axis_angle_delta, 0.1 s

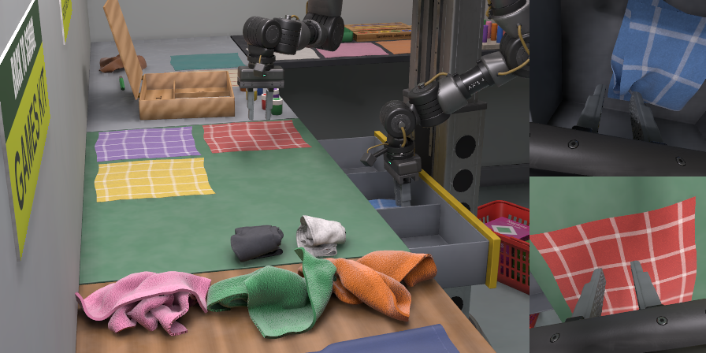R 342 -135 877, 5 -1 -100, 97 -22 5, 33. L 119 199 719, -11 2 -99, -22 -98 0, 31. Base. Camera 1101 1709 1437, -36 -87 -34, -92 39 -1

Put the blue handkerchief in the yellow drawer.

right position: 0.0 0.0 0.0
left position: -0.4 0.0 -0.7; rotation: 0.45 0.89 -0.02 0.6; gripper: 2.9
base: 0.0 0.0 0.0
